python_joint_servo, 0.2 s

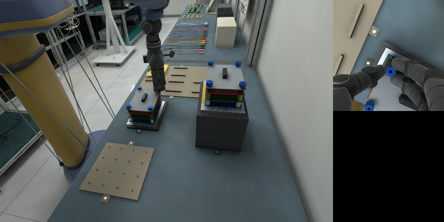R joints 77 54 -105 119 -71 -18 -124, 573 -295 106, 0 1 -100, 11 -99 -1, 8, tips 0 -16 177, 15 15 179, -15 14 178. Torso joints 894. Base. Camera 570 -1029 538, 3 78 -62, 99 -10 -7
arm.servo_j([1.351, 0.939, -1.832, 2.074, -1.241, -0.321, -2.159])
arm.gripper.move(0.008)
arm.move_thumb(0.000, -0.016, 0.177)
arm.move_index(0.015, 0.015, 0.179)
arm.move_middle(-0.015, 0.014, 0.178)
torso.move(0.894)
base.move(0.000, 0.000, 0.000)

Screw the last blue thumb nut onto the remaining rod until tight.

arm.servo_j([1.351, 0.938, -1.833, 2.073, -1.240, -0.319, -2.201])
arm.gripper.move(0.005)
arm.move_thumb(0.000, -0.014, 0.176)
arm.move_index(0.015, 0.012, 0.178)
arm.move_middle(-0.015, 0.012, 0.177)
